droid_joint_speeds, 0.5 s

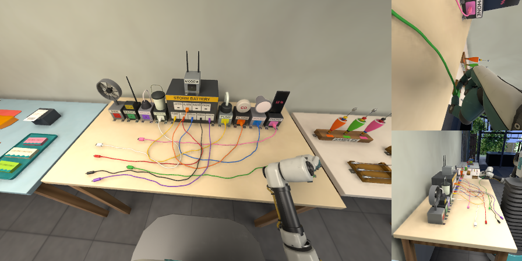R joints -2 20 118 -31 -88 1, 366 -455 49, -22 -70 -68, 96 -30 0, 6, tips 18 32 107, 18 60 109, 6 45 63, -10 42 57, -22 41 51. Torso joints 333. Base. Camera 94 2 582, 67 6 -74, 8 -100 -1

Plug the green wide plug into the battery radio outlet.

[0.25, -0.15, -0.13, 0.29, 0.42, -0.61, 1.00, 0.002, 0.014, -0.010, 0.004, -0.013, -0.011, 0.000, 0.000, 0.000, 0.001, 0.002, -0.002, -0.001, 0.003, -0.003, 0.000, 0.000, 0.000, 0.000]
